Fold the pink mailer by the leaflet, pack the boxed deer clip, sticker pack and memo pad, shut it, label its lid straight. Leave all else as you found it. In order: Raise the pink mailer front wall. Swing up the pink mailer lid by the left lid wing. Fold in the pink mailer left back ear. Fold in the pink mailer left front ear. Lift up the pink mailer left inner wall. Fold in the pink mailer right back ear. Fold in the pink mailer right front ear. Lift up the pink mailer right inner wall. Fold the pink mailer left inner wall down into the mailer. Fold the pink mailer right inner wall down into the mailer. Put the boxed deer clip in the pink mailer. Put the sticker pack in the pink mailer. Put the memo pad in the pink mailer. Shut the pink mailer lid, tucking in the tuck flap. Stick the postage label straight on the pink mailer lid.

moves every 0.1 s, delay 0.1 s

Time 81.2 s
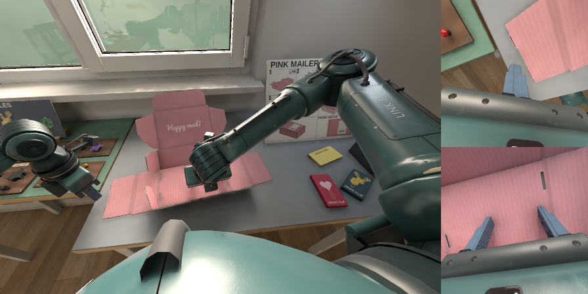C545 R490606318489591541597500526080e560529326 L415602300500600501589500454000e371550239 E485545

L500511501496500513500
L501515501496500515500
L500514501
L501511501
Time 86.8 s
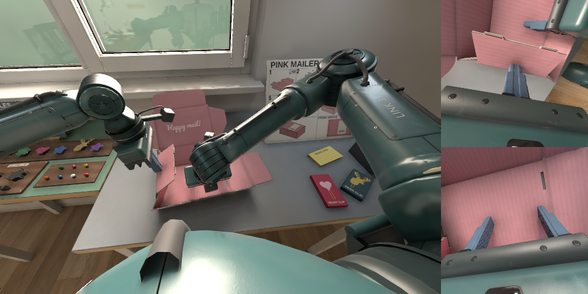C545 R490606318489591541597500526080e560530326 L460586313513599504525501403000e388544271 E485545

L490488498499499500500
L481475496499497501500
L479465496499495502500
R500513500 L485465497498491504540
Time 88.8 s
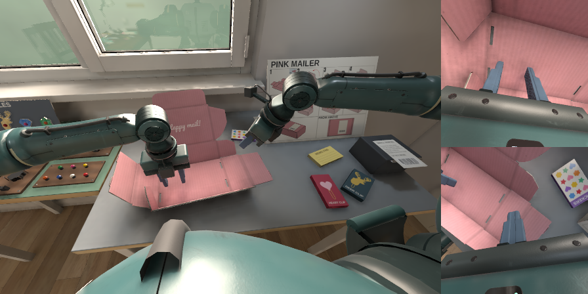C545 R518585335458589518547505588000e612530301 L467605312500600500597500524040e399545280 E485545

R500500500 L500511500
L498507500
L491507500
L483507500
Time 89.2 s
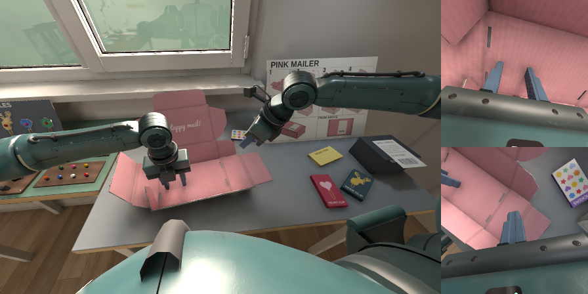C545 R518585335458589517547505588000e612530302 L467607313500600500597500524040e399547280 E485545

L477507501
L477508501
L485512500
L492516499
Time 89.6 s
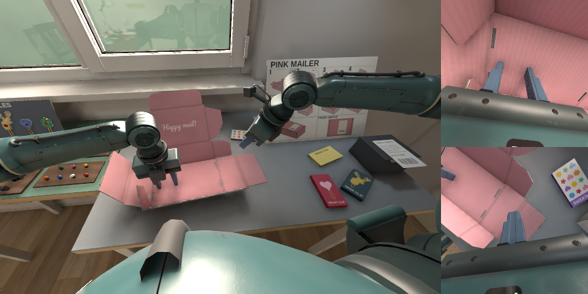C545 R518585335458589517547505588000e612530302 L460607313500600500597500524039e395547277 E485545

L495517498
R499501501500500500500
hold
R499501501
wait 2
R498501501
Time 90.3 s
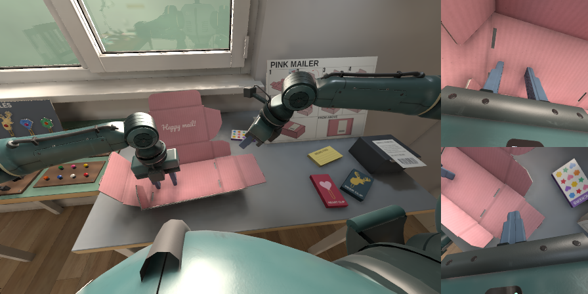C545 R518585335458589518547505588000e612530302 L460607313500600501597500524039e394547276 E485545

hold
hold
hold
R494510519
R490520537501500500500
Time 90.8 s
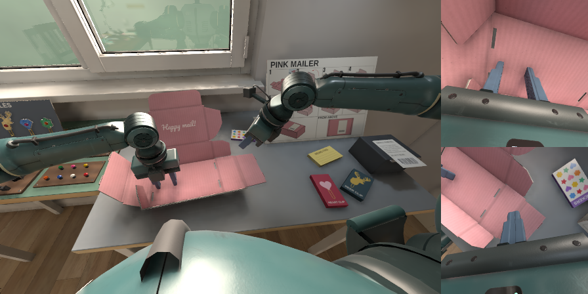C545 R517585335458589518547505588000e612530302 L460607313500600501597500524039e394547276 E485545

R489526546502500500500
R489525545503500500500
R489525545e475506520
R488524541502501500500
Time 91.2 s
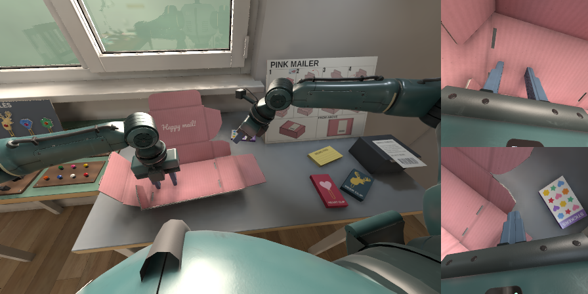C545 R513594351458589520547503588000e604533310 L460607313500600501597500524039e394547276 E485545

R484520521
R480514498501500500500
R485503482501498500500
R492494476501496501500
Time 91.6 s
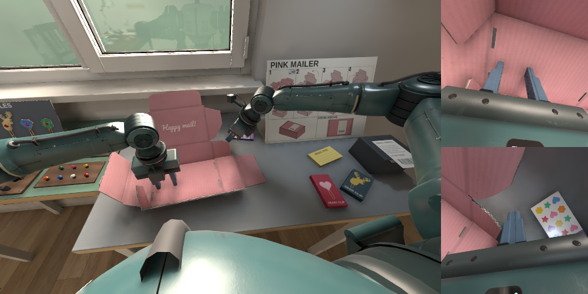C545 R507603360458588521547501588000e595536316 L460608313500600501597500524039e394547276 E485545

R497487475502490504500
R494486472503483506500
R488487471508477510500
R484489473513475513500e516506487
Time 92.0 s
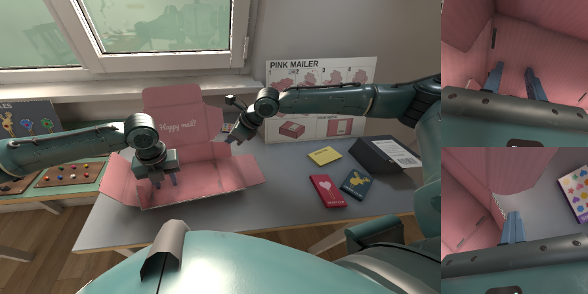C545 R505597350451585518535500594000e600536313 L460608313500600501597500524039e394547276 E485545

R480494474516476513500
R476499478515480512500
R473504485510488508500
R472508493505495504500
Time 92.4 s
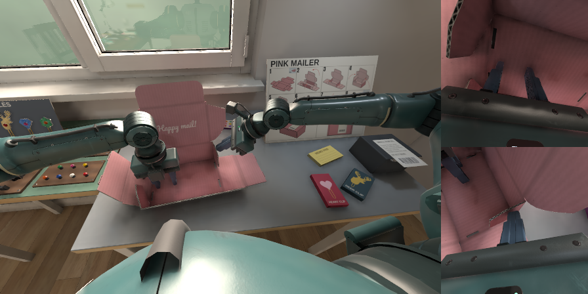C545 R497593339431571515504483598000e605538309 L460607313500600501597500524039e394547276 E485545

R474510499
R481510504
R490506504
R500502504499501499500
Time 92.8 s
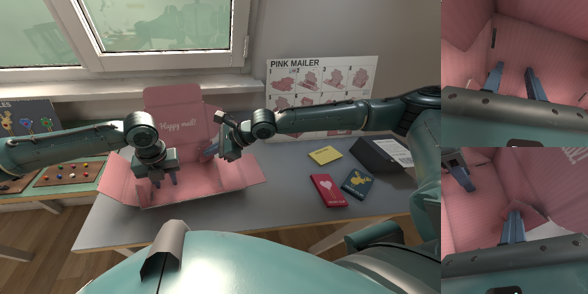C545 R487597337427567515500478598000e598541314 L460607313500600501597500524039e394547276 E485545

R523494507494505496500
R546489510489508493500
R554492504487501494500
R552499495488490497500
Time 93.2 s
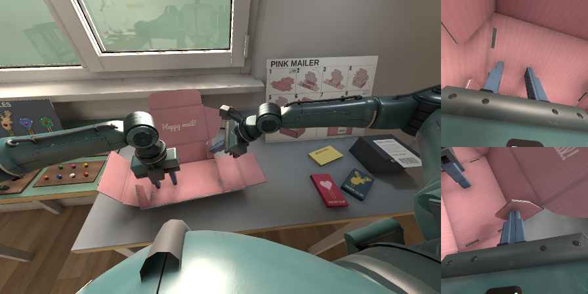C545 R496594340432572514505486599000e604539310 L460607313500600501597500524039e394547276 E485545

R548503480490482501500
R544504462493479504500
R535505447496483504500
R523506438
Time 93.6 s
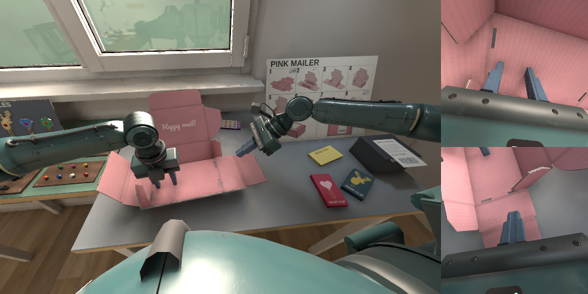C545 R517594331432572490485499599000e617541297 L460607313500600501597500524039e394547276 E485545

R514506440
R510505449499499500500
R506504467
R502502486
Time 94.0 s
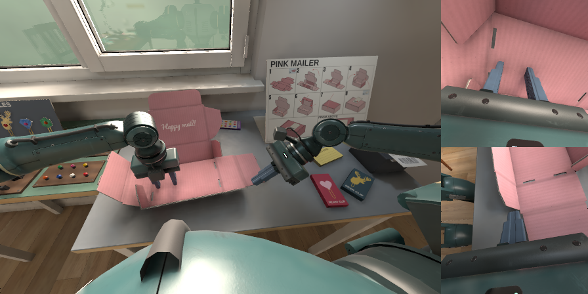C545 R525596307431571484477500597000e627541280 L460607313500600501597499524039e394547277 E485545

hold
hold
hold
hold
R487504497
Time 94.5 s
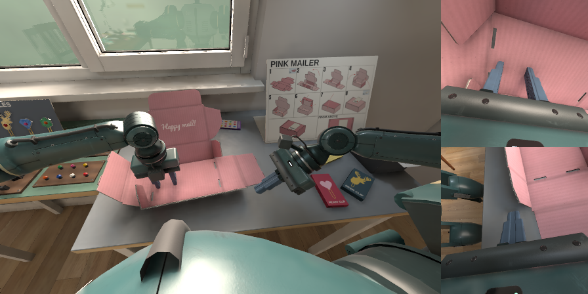C545 R526597303431571484477500597000e628541277 L460607313500600501597500524039e394547276 E485545

R476507495500500499500
R473504504501500496500
R478499515501501493500
R482494523502501490500e478496536
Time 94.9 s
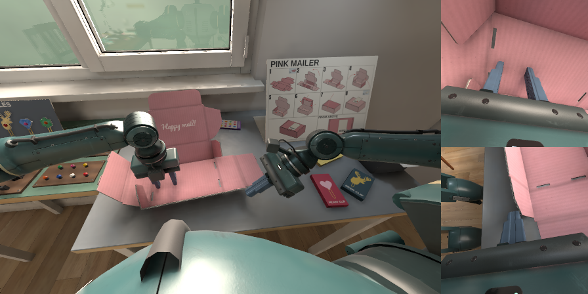C545 R517598303434573484477500597000e622543289 L460607313500600501597500524039e394547276 E485545

R484492525503500487500e476491537
R481493523503500486500
R477496519503500487500
R473499513503500489500
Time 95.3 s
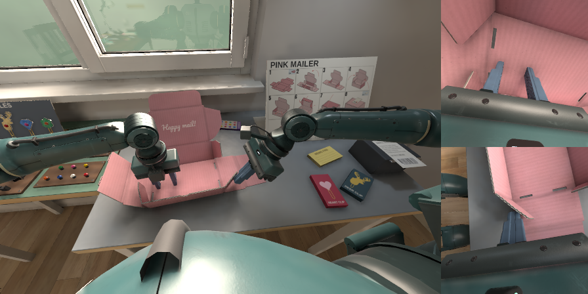C545 R510596312448585487477501597000e609540305 L460607313500600501597500524039e394547276 E485545

R471502507502500491500
R471505499501500494500
R472507493
R477507489500501499500
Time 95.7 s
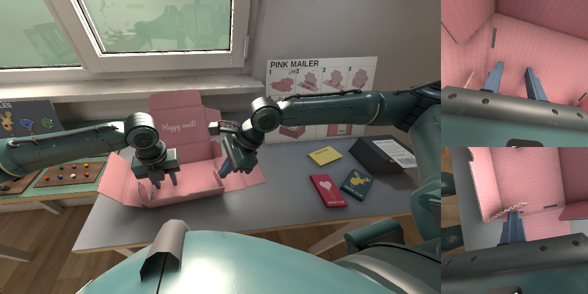C545 R499597313459591490477501597000e594539316 L460607313500600501597500524039e394547276 E485545

R484506488
R492504492500500500500
R501502499
R522496510499500503500e527498485
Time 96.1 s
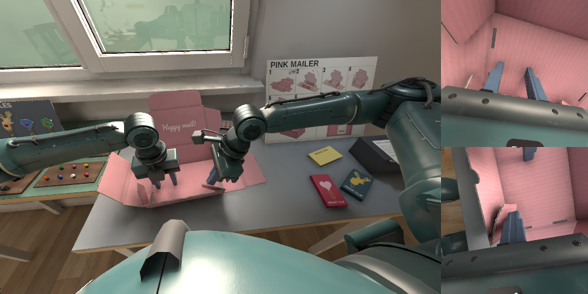C545 R493598309459591490477500597000e590539319 L460607313500600501597500524039e394547276 E485545

R544491518498502504500e549497469
R554490521497509497500e546493466
R554493521496518488500
R549498522495526481500
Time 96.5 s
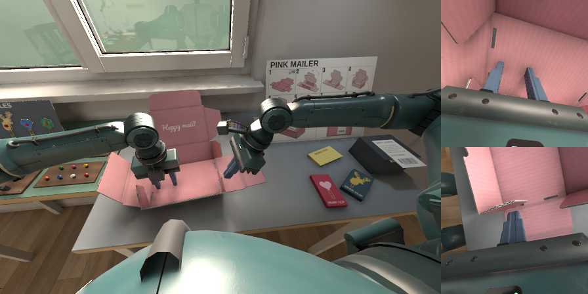C545 R508595315457590491483502598000e605538309 L460607313500600501597500524039e394547276 E485545

R546503525495530478500
R543508527496533478500
R540512526498534480500
R534512523499530484500e497496502
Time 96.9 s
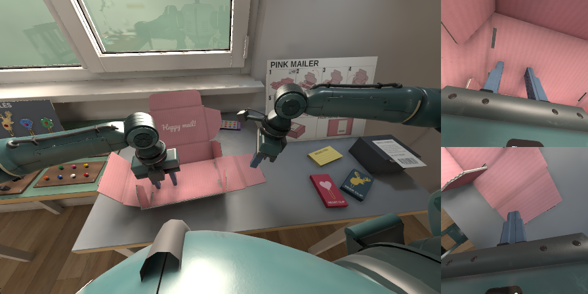C545 R528596325482598497525508596000e610535305 L460607313500600501597499524039e394547276 E485545

R526510518500523488500
R514506510500513493500
R505502504
hold
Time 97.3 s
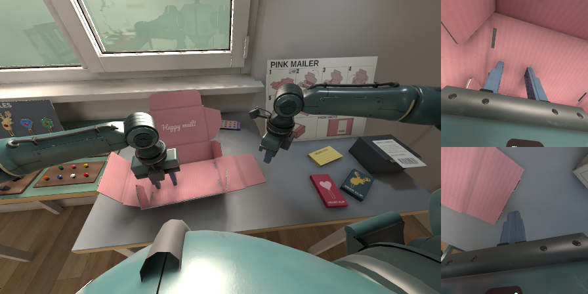C545 R540600332499600500557501582000e609534305 L460607313500600501597500524039e394547276 E485545

hold
R498511501502499491500
R497520500503499483500
R497522500503500486500
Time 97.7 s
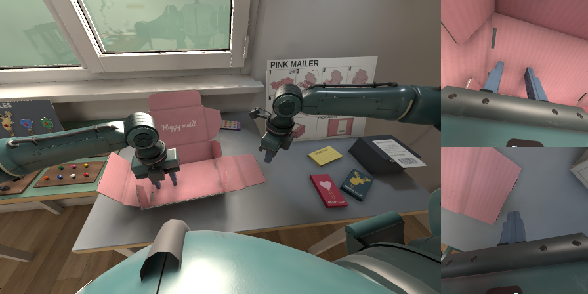C545 R540601332504600501557497582000e607534307 L460607313500600501597500524039e394547277 E485545

R498517501501500494500
R497510500
R494504500
R488504498 L497517499
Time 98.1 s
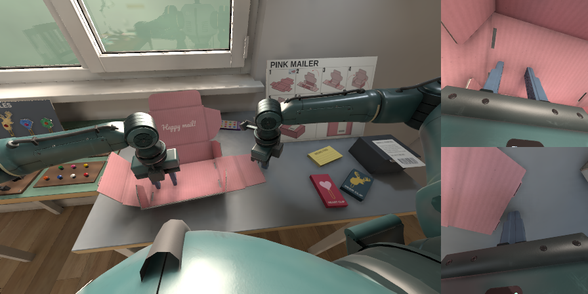C545 R539607332517598504556487582000e601536312 L460607313500600501597500524039e394547277 E485545

R484504497 L500517500
R487504498
hold
hold
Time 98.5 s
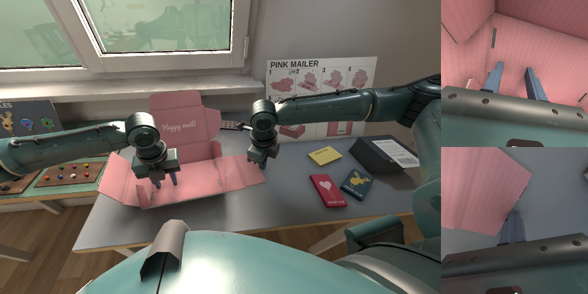C545 R537607332519598504556486582000e598536314 L460607314500600501597500524039e394547277 E485545

R491501499
R491497499
R491492499
R491488499499499504500
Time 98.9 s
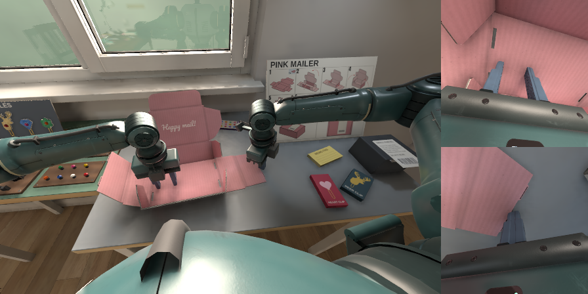C545 R537607331519598504556486582000e598535314 L460607313500600500597500524039e394547277 E485545

R493488500499500505500e503492497
R495488500498500506500
R492487499498500507500
R490488499498500507500
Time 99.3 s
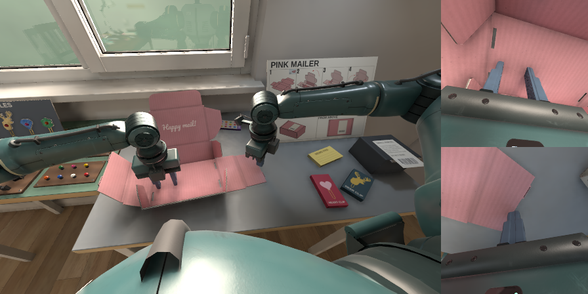C545 R534602331513599503556490582000e599533313 L461607313500600501597500524039e395547277 E485545

R488489499498500507500
R488491499498500507500
R491495500
R497499501
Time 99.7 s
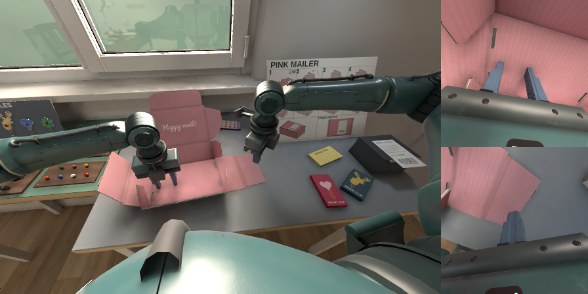C545 R529596330502600500557498582000e601532312 L460607313500600501597500524039e395547277 E485545

hold
R500501501
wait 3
R501502502
hold
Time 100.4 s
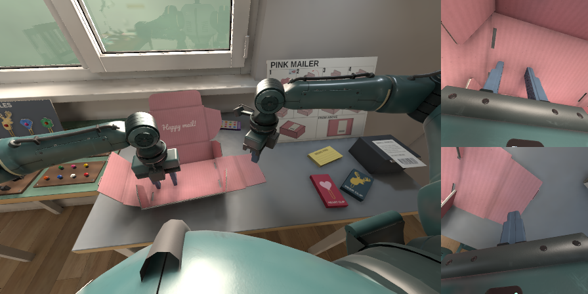C545 R529596329501600500557499582000e601532312 L460607313500600501597500524039e395547277 E485545

hold
hold
R517505505
R532509508500500501500
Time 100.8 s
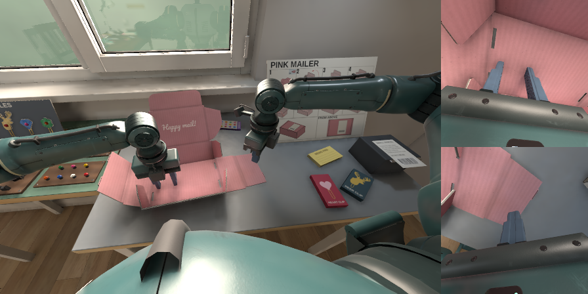C545 R529596330501600500557499583000e601532312 L461607313500600501597500524039e395547277 E485545

R530516508
R517519505
R506514503
R502506502
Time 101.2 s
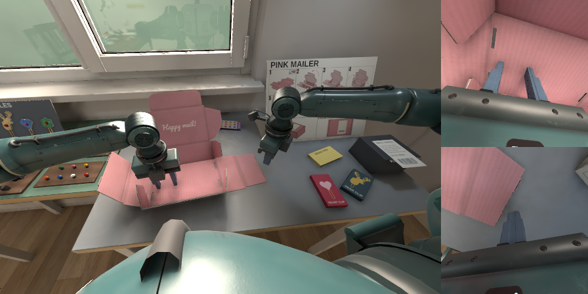C545 R540602332500600500557500582000e609535306 L460607313500600500597500524039e395547277 E485545

hold
hold
R499507502501500491500
R499514502503500483500
R498515501503500487500
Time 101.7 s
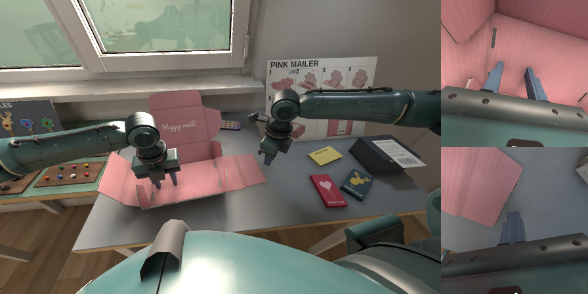C545 R540603332505600501557496582000e607536307 L460607313500600501597500524039e394547277 E485545

R499513500501500495500e489500508
R497508500
R494505501
R489505499
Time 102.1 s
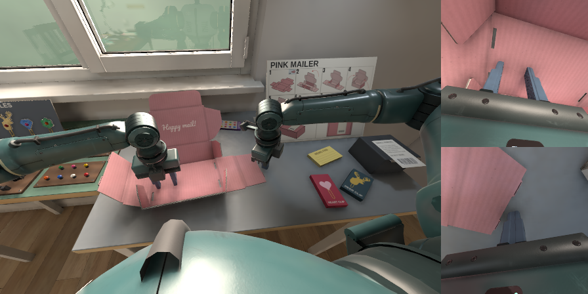C545 R540607332517598504556487582000e601536312 L460607314500600501597500524039e395547277 E485545

R484505498
R487505498
hold
hold
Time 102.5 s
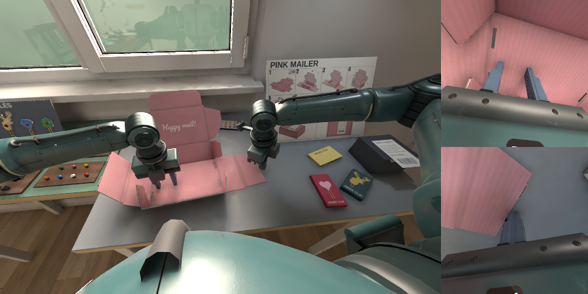C545 R537607332519598504556486582000e598536314 L460607314500600501597500524039e394547277 E485545

R493501500
R493497500
R492492499
R492489499499500504500
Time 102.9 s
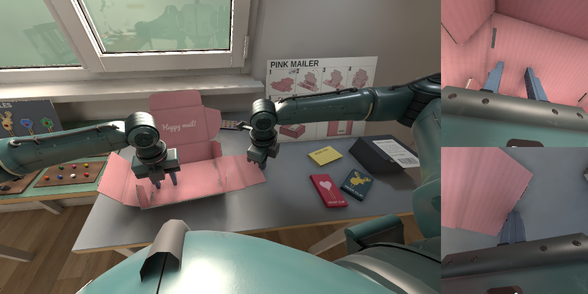C545 R537606331519598504556486582000e598535314 L460607313500600500597500524039e394547277 E485545

R490488499499500506500
R488487499498499508500
R485487498498499509500
R484487498498499509500
